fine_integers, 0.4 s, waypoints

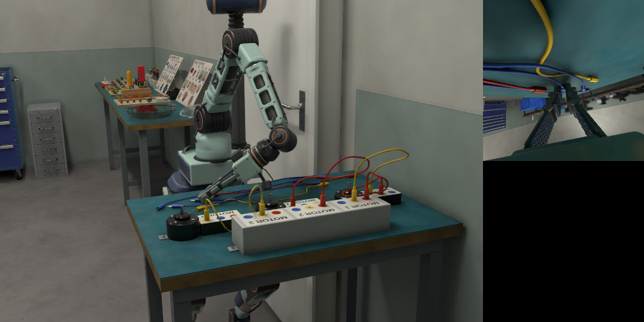R 422 -133 842, -30 -75 -59, 92 -38 1, 11. Base. Camera 1827 -480 1333, -92 30 -26, 32 95 -2
42152,-13313,84170,20174,13458,-10174,1107,0,0,0

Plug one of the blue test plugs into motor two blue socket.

42592,-12882,86036,20836,13206,-9602,0,-2,-16,0
